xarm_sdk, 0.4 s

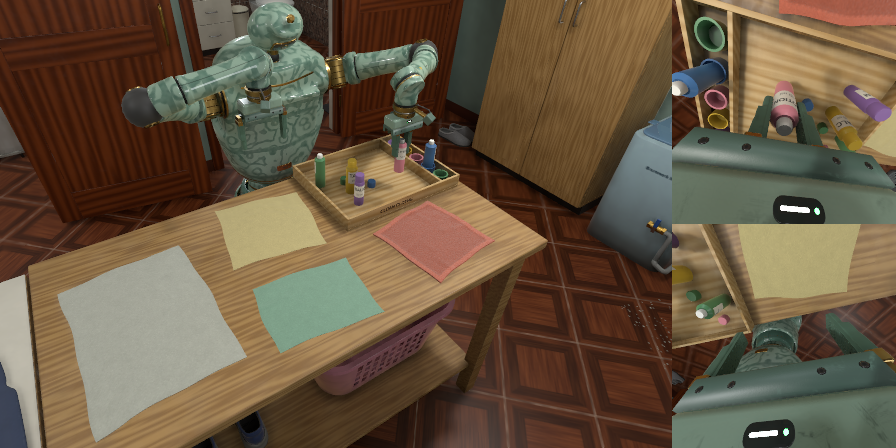R 382 -154 210, 0 0 -100, 0 -100 0, 110. L 543 216 138, 1 0 -100, 0 -100 0, 31. Base. Camera 1393 -556 795, -65 41 -64, 53 85 0
right.set_servo_cartesian([382.0, -154.4, 210.2, -180.0, 0.2, 0.0])
right.set_gripper_position(850)
left.set_servo_cartesian([543.0, 215.8, 138.1, -179.9, -0.6, 0.0])
left.set_gripper_position(239)
base.move(0.0, 0.0, 0.0)

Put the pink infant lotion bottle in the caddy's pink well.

right.set_servo_cartesian([381.6, -154.2, 210.4, -180.0, 0.1, 0.0])
left.set_servo_cartesian([500.3, 264.8, 143.4, -179.8, -0.4, 0.1])
left.set_gripper_position(212)
base.move(0.2, -0.3, 0.0)
